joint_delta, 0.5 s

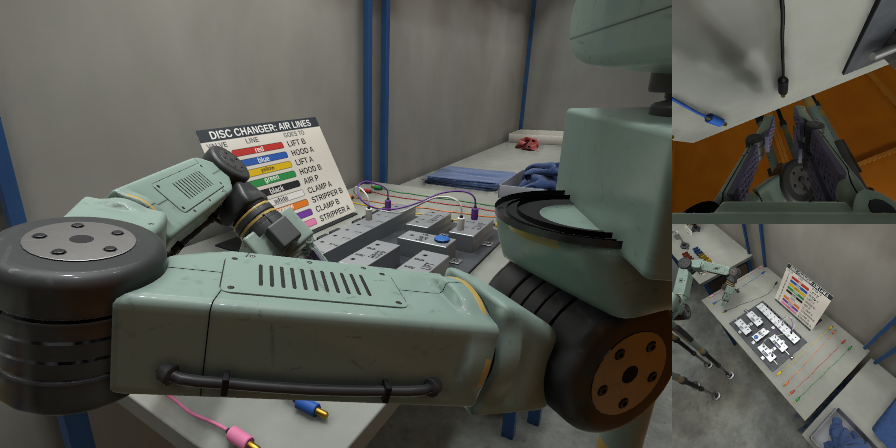R joints -31 101 86 111 32 106 -46, 461 -158 75, -72 17 -67, -51 -79 34, 24. Torso joints 604. Base. Camera 339 345 362, 22 -93 -31, -97 -22 -2

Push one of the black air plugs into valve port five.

R499519521498493491528500 B500500500
